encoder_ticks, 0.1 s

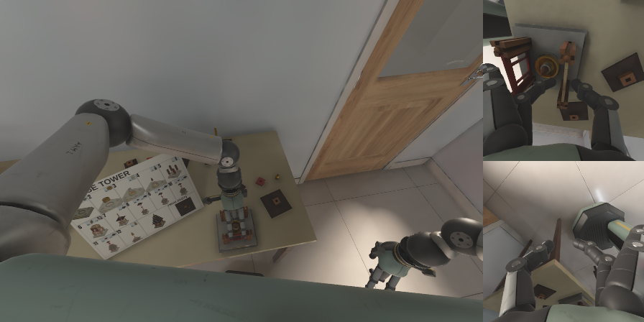R joints 69 86 -119 120 -45 -24 -49, 262 -421 113, 0 1 -100, -96 28 0, 30, tips 0 -25 145, 23 101 131, 0 23 146, -23 100 131. L joints 76 19 -116 96 -60 -11 1, 402 61 106, -10 -4 -99, 96 25 -10, 23, tips 0 22 145, 23 -99 132, 0 -19 147, -23 -101 131. Torso joints 912. Base. Camera 126 4 848, 57 5 -82, 9 -100 0
2829,3021,698,3411,1541,1780,1487,30,0,-25,145,23,101,131,0,23,146,-23,100,131,2913,2259,730,3146,1365,1928,2060,23,0,22,145,23,-99,132,0,-19,147,-23,-101,131,912,0,0,2048

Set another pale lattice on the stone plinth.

2829,3021,698,3412,1541,1779,1487,29,0,-24,145,23,103,129,0,23,146,-23,103,128,2929,2268,741,3170,1347,1934,2074,23,0,21,145,23,-103,128,0,-20,146,-23,-102,129,912,0,0,2048
